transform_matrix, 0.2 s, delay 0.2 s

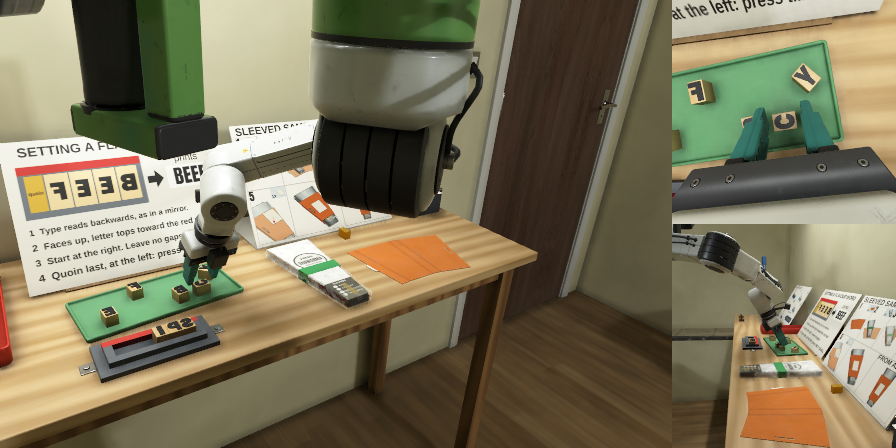R 796 -170 46, 46 -14 -88, -28 -96 0, 40. Base. Camera 109 411 539, 50 -77 -39, -82 -56 6
matrix: 0.841 -0.282 0.463 0.796 -0.246 -0.960 -0.137 -0.170 0.482 0.001 -0.876 0.046; gripper: 0.040
base: 0.000 0.000 0.000

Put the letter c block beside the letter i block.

matrix: 0.840 -0.285 0.462 0.796 -0.249 -0.958 -0.139 -0.170 0.483 0.001 -0.876 0.035
